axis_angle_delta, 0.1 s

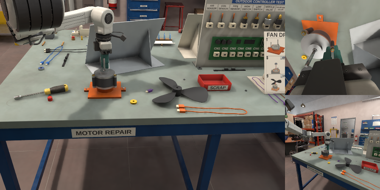R 866 -5 987, 0 0 -100, 89 45 0, 13. Base. Camera -205 -300 1479, 86 9 -51, 12 -99 4

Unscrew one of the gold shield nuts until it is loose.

position: 0.0 0.0 0.0; rotation: -0.27 -0.72 -0.64 0.5; gripper: 1.9
base: 0.0 0.0 0.0
